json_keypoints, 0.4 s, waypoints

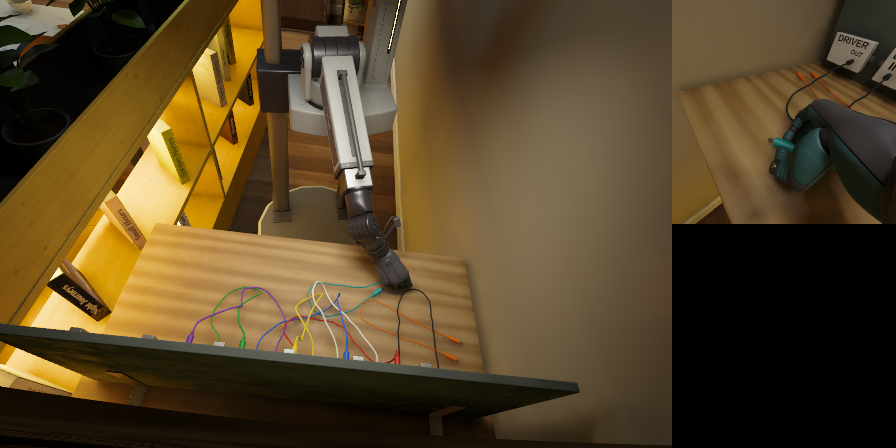R 582 187 -4, -15 45 -88, 95 32 0, 0, tips 19 35 103, 19 58 104, 6 36 86, -9 31 78, -18 32 70. Base. Camera 1011 -160 899, -57 15 -81, 12 99 9
{"arm": {"points": [600.3, 133.2, 101.4, 572.7, 183.4, -4.5, 591.7, 189.9, -4.5], "thumb": [18.9, 34.5, 103.4], "index": [19.1, 58.4, 103.7], "middle": [6.3, 36.0, 86.3], "ring": [-9.0, 31.0, 77.9], "little": [-18.4, 31.7, 69.9]}, "base": [0.0, 0.0, 0.000]}

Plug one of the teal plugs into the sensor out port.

{"arm": {"points": [601.1, 133.0, 110.6, 573.5, 183.3, 4.7, 592.5, 189.8, 4.7], "thumb": [20.1, 52.3, 93.5], "index": [22.3, 42.2, 92.5], "middle": [6.3, 32.8, 79.5], "ring": [-8.5, 29.3, 71.6], "little": [-15.6, 31.1, 63.3]}, "base": [0.1, 0.0, 0.000]}
